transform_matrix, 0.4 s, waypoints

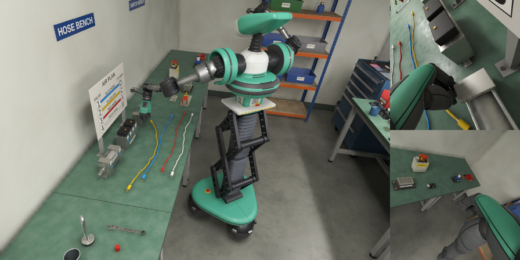R 477 -314 568, 0 0 -100, 100 0 0, 96, tips 15 -12 123, 21 106 124, 4 106 125, -13 107 122, -28 104 102. L 385 538 62, 19 -9 -98, 82 -54 21, 0, tips 15 -59 117, 23 -48 124, 5 -39 117, -10 -41 62, -21 -40 56. Base. Camera -1073 979 992, 72 -42 -56, -47 -88 6
right matrix: 0.001 1.000 0.000 0.477 1.000 -0.001 -0.003 -0.314 -0.003 0.000 -1.000 0.568; gripper: 0.096; thumb: 0.015 -0.012 0.123; index: 0.021 0.106 0.124; middle: 0.004 0.106 0.125; ring: -0.013 0.107 0.122; little: -0.028 0.104 0.102
left matrix: 0.544 0.816 0.194 0.385 0.838 -0.537 -0.091 0.538 0.030 0.212 -0.977 0.062; gripper: 0.000; thumb: 0.015 -0.059 0.117; index: 0.023 -0.048 0.124; middle: 0.005 -0.039 0.117; ring: -0.010 -0.041 0.062; little: -0.021 -0.040 0.056
base: 0.000 0.000 0.000

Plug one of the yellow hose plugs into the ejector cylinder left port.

right matrix: 0.001 1.000 0.000 0.477 1.000 -0.001 -0.002 -0.314 -0.002 0.000 -1.000 0.568
left matrix: 0.573 0.797 0.192 0.380 0.819 -0.567 -0.089 0.526 0.038 0.208 -0.977 0.064; thumb: 0.016 -0.058 0.115; index: 0.024 -0.048 0.120; middle: 0.004 -0.050 0.120; ring: -0.010 -0.041 0.063; little: -0.021 -0.040 0.057
